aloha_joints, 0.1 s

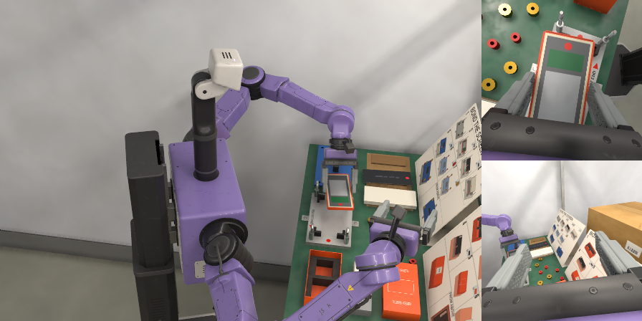R joints 119 98 101 103 130 69 -65, 449 -377 422, 64 76 -7, 76 -63 15, 94. L joints 118 49 69 105 110 79 -79, 468 95 114, -11 -50 -86, -98 22 0, 78. Torso joints 566. Base. Camera -98 -1337 1325, 14 79 -59, 98 -18 0
[2.053, 0.848, 1.200, 1.829, 1.918, 1.384, -1.376, 0.83, 2.073, 1.705, 1.768, 1.795, 2.263, 1.209, -1.142, 1.00, 0.566, 0.000, 0.000, 0.000]

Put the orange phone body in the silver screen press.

[2.017, 0.811, 1.178, 1.878, 1.933, 1.331, -1.436, 0.72, 2.074, 1.704, 1.769, 1.794, 2.261, 1.209, -1.140, 1.00, 0.565, 0.000, 0.000, -0.001]
